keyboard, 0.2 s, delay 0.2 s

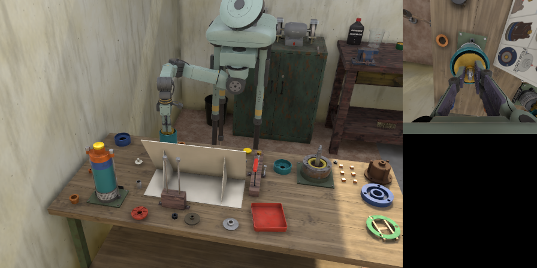R -180 950 1581, 0 100 0, -5 0 -100, 19. Base. Camera 1142, 0 53 85, 100 0 0

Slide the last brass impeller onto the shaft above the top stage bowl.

> z12
